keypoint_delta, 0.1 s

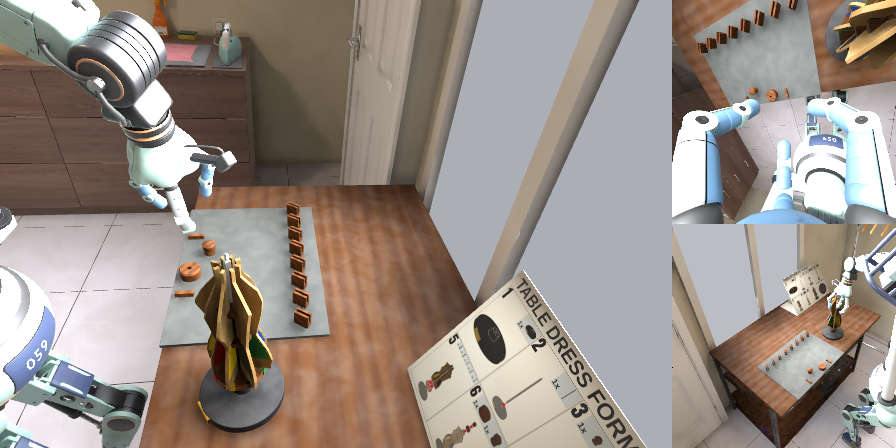R -211 383 530, 4 95 30, -63 26 -73, 61, tips 0 -39 146, 34 19 147, -33 20 147. Base. Camera 717, 4 61 79, 100 -7 0

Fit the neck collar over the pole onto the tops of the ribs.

R487540532489502501509502476t500500500i501500500m500500500 B500500500
